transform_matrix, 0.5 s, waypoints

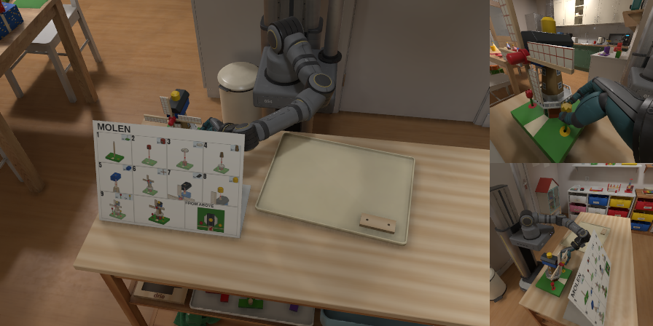R 446 -219 98, 5 -71 -70, -97 -20 14, 8, tips 13 24 104, 13 52 105, 6 38 53. Base. Camera 1363 127 1055, -65 -15 -75, -17 98 -5
matrix: 0.241 -0.969 0.050 0.446 -0.673 -0.205 -0.711 -0.219 0.699 0.138 -0.702 0.098; gripper: 0.008; thumb: 0.013 0.024 0.104; index: 0.013 0.052 0.105; middle: 0.006 0.038 0.053
base: 0.000 0.000 0.000

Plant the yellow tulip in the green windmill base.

matrix: 0.231 -0.972 0.042 0.445 -0.677 -0.192 -0.711 -0.223 0.699 0.136 -0.702 0.092; gripper: 0.000; thumb: 0.015 0.035 0.101; index: 0.015 0.042 0.102; middle: 0.006 0.037 0.053
